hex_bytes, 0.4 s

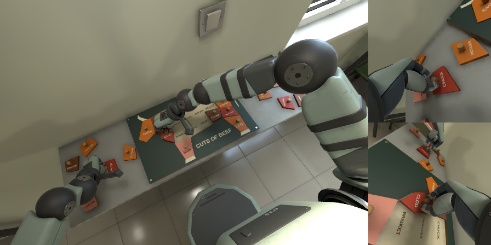R -110 612 247, 1 100 -5, -100 1 -6, 4, tips 13 27 104, 13 50 105, 6 37 60, -9 34 53. L -336 622 106, 0 100 0, 58 0 -81, 4, tips 12 -27 105, 13 -50 107, 6 -37 63, -8 -34 55. Base. Camera 649, -6 91 42, 100 6 0

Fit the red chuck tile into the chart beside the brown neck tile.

80A82A84C8058027E6F127FE7D68087FE82D805800800800800800800800800800800800800FFF8008157F77F58007EC7F48007F18008007F2800800800
